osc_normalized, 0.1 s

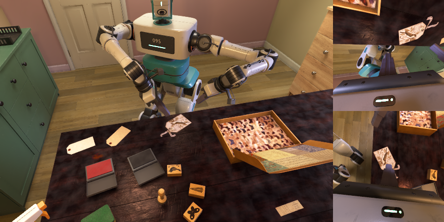R 457 197 91, -19 44 -88, 86 50 7, 0. L 310 307 88, -18 -54 -82, 84 -52 16, 0. Camera 1054 491 732, -65 -32 -69, -42 91 -2

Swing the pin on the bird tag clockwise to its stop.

[0.007, 0.046, -0.056, 0.029, 0.037, -0.085, 1.00, 0.099, -0.069, -0.064, 0.007, 0.043, 0.008, 0.99]
